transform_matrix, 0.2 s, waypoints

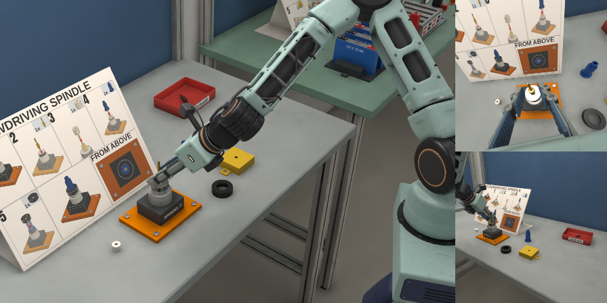R 616 -40 124, 65 -16 -74, -24 -97 0, 37. Camera 259 983 977, 16 -79 -59, -97 -22 3
matrix: 0.719 -0.237 0.654 0.616 -0.178 -0.972 -0.156 -0.040 0.672 -0.004 -0.741 0.124; gripper: 0.037

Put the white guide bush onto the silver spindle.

matrix: 0.720 -0.238 0.652 0.615 -0.179 -0.971 -0.156 -0.041 0.670 -0.004 -0.742 0.124; gripper: 0.041
